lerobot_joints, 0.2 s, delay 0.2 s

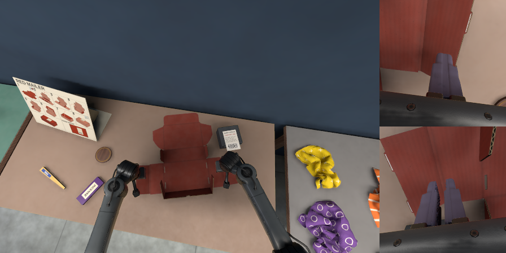R joints -8 11 -18 90 -25 -79 40, 333 -175 81, -1 -5 -100, -7 100 -5, 12. L joints -19 8 -3 97 -17 -78 28, 296 259 80, -2 5 -100, -10 99 5, 0. Torso joints 666. Base. Head 0 69. Camera 216 0 993, 36 0 -93, 0 -100 0
{"right_j1.pos": -8.1, "right_j2.pos": 10.5, "right_j3.pos": -18.4, "right_j4.pos": 89.7, "right_j5.pos": -25.3, "right_j6.pos": -79.1, "right_j7.pos": 40.3, "right_grip.pos": 13, "left_j1.pos": -18.9, "left_j2.pos": 7.8, "left_j3.pos": -2.9, "left_j4.pos": 96.5, "left_j5.pos": -17.1, "left_j6.pos": -78.1, "left_j7.pos": 27.8, "left_grip.pos": 0, "t1.pos": 666.3, "forward.pos": 0.0, "left.pos": 0.0, "turn_left.pos": 0.0, "pan.pos": 0.0, "tilt.pos": 68.8}

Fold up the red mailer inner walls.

{"right_j1.pos": -8.7, "right_j2.pos": 10.0, "right_j3.pos": -15.1, "right_j4.pos": 89.4, "right_j5.pos": -27.2, "right_j6.pos": -78.0, "right_j7.pos": 38.6, "right_grip.pos": 73, "left_j1.pos": -19.3, "left_j2.pos": 6.7, "left_j3.pos": -0.9, "left_j4.pos": 96.3, "left_j5.pos": -18.4, "left_j6.pos": -76.7, "left_j7.pos": 26.7, "left_grip.pos": 43, "t1.pos": 667.9, "forward.pos": -0.3, "left.pos": -0.1, "turn_left.pos": 0.0, "pan.pos": 0.0, "tilt.pos": 68.8}
